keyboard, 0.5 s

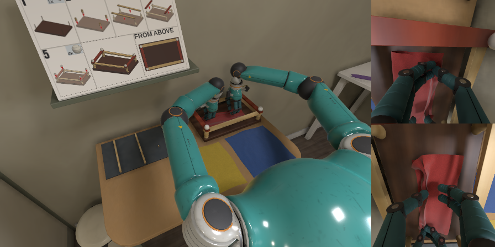R 232 657 784, 1 100 1, 42 0 -91, 18, tips 0 -18 145, 12 17 146, -12 17 146. L 95 672 753, -10 97 23, -40 -26 88, 0, tips 0 7 146, 12 -3 147, -12 -4 148. Base. Camera 719, -2 69 72, 100 3 0

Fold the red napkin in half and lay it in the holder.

R> d1 f10 w5 L> f2 w1 k6 l3
